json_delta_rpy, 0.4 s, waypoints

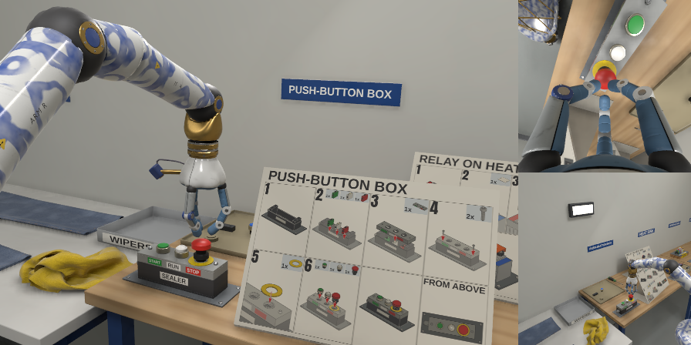R 639 -36 137, 0 2 -100, 99 -17 -1, 16, tips 0 -15 147, 12 7 147, -17 10 147. Base. Camera -195 -400 468, 93 28 -23, 29 -96 3

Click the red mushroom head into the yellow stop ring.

{"arm": {"grip": 0.01, "thumb": {"thumb_x": 0.0, "thumb_y": 8.1, "thumb_z": 0.0}, "index": {"index_x": -6.5, "index_y": -3.9, "index_z": -0.2}, "middle": {"middle_x": 7.2, "middle_y": -3.7, "middle_z": 0.1}}, "base": {"forward": 0.2, "left": 0.0, "turn_left": 0.0}}
